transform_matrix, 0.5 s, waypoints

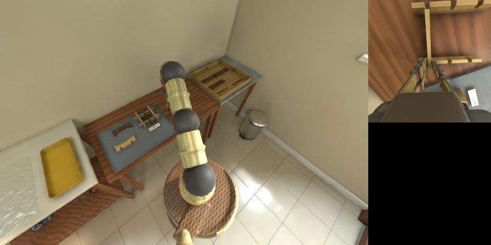R 597 -488 60, 0 -1 -100, -79 62 -1, 23. Base. Camera 19 125 965, 32 -47 -82, -83 -56 0
matrix: -0.615 -0.788 0.000 0.597 -0.788 0.615 -0.009 -0.488 0.007 -0.006 -1.000 0.060; gripper: 0.023
base: 0.000 0.000 0.000

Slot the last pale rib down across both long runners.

matrix: -0.571 -0.821 -0.001 0.597 -0.821 0.571 -0.006 -0.480 0.006 -0.002 -1.000 0.093; gripper: 0.024
